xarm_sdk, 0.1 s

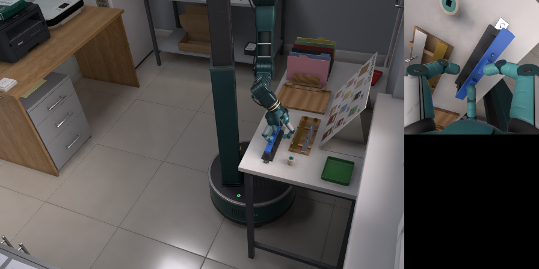R 106 -333 825, 0 -1 -100, -93 36 0, 48, tips 0 -32 137, 28 16 135, -28 16 134. Base. Camera -30 -1585 1986, -11 74 -67, 99 5 -11
arm.set_servo_cartesian([106.4, -332.5, 825.0, -179.8, -0.4, -111.2])
arm.set_gripper_position(273)
arm.move_thumb(0.0, -32.2, 137.0)
arm.move_index(27.7, 16.0, 134.7)
arm.move_middle(-27.7, 16.0, 134.4)
base.move(0.0, 0.0, 0.0)

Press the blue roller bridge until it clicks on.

arm.set_servo_cartesian([107.2, -331.8, 812.0, -179.8, 0.1, -111.1])
arm.set_gripper_position(275)
arm.move_index(27.8, 15.9, 136.7)
arm.move_middle(-27.9, 15.9, 135.9)
